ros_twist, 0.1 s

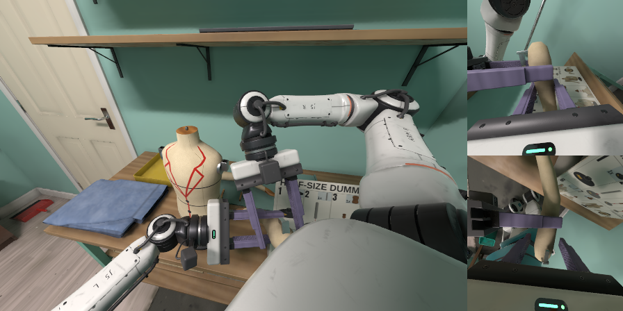R 183 -262 281, -50 17 -85, -58 -80 18, 75. L 203 -297 248, -66 -75 -7, -42 43 -80, 44. Base. Head -47 33. Camera 131 -65 594, 57 -61 -55, -73 -68 0

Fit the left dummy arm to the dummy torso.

right_twist: {linear: {x: 0.056, y: -0.016, z: 0.100}, angular: {x: 0.00, y: 0.00, z: 0.00}}
right_gripper: {position: 0.075}
left_twist: {linear: {x: 0.000, y: 0.000, z: 0.000}, angular: {x: 0.00, y: 0.00, z: 0.00}}
left_gripper: {position: 0.034}
cmd_vel: {linear: {x: 0.000, y: 0.000}, angular: {z: 0.00}}
head: {pan: 0.00, tilt: 0.00}
